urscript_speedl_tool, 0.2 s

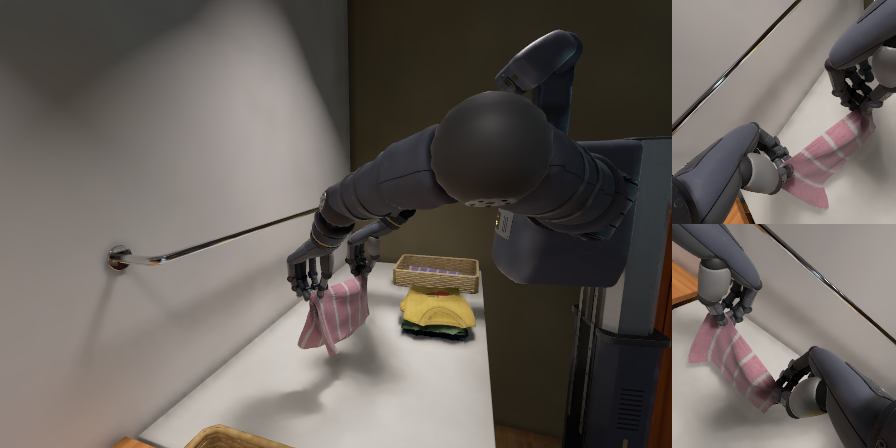R 58 264 782, -4 100 -4, -93 -2 36, 0, tips 18 43 123, 21 59 126, 4 57 124, -13 52 122, -27 54 109. L -43 263 668, 4 100 4, 66 1 -75, 0, tips 17 -44 122, 21 -58 126, 4 -57 125, -12 -51 122, -27 -53 109. Base. Camera 492, 0 18 98, 100 3 0

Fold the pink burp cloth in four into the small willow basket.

speedl(in_tool([0.000, 0.000, 0.000, 0.00, 0.00, 0.00]), a=5) # right
rq_move(255) # right
set_thumb([0.000, 0.000, 0.000]) # right
set_index([0.000, 0.000, 0.000]) # right
set_middle([0.000, 0.000, 0.000]) # right
set_ring([0.000, 0.000, 0.000]) # right
set_little([0.000, 0.000, 0.000]) # right
speedl(in_tool([0.000, 0.000, 0.000, 0.00, 0.00, 0.00]), a=5) # left
rq_move(255) # left
set_thumb([0.000, 0.000, 0.000]) # left
set_index([0.000, 0.000, 0.000]) # left
set_middle([0.000, 0.000, 0.000]) # left
set_ring([0.000, 0.000, 0.000]) # left
set_little([0.000, 0.000, 0.000]) # left
set_base([0.000, 0.000, -0.13])
